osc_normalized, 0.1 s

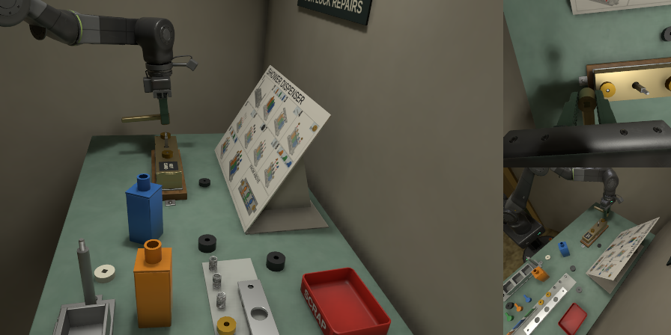R 596 439 116, 7 -1 -100, -1 -100 1, 25. Camera 551 -613 498, 25 86 -45, 97 -24 8

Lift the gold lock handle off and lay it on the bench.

[0.003, 0.105, -0.095, 0.001, -0.022, 0.007, 1.00]
